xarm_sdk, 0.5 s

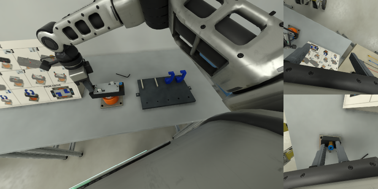R 458 80 127, 0 0 -100, 100 9 0, 28. L 325 393 495, 0 0 -100, 0 100 0, 110. Base. Head -23 54. Camera 107 -28 458, 54 -23 -81, -39 -92 0
right.set_servo_cartesian([458.0, 80.1, 127.1, -179.9, 0.1, 95.1])
right.set_gripper_position(216)
left.set_servo_cartesian([324.6, 392.6, 494.6, -180.0, 0.0, 179.9])
left.set_gripper_position(850)
base.move(0.0, 0.0, 0.0)
head.move(-23.0, 54.4)

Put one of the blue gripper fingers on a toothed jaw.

right.set_servo_cartesian([452.8, 22.1, 167.3, -180.0, 0.1, 92.9])
left.set_servo_cartesian([324.6, 392.5, 494.6, -180.0, 0.0, 179.9])
head.move(-22.8, 54.3)
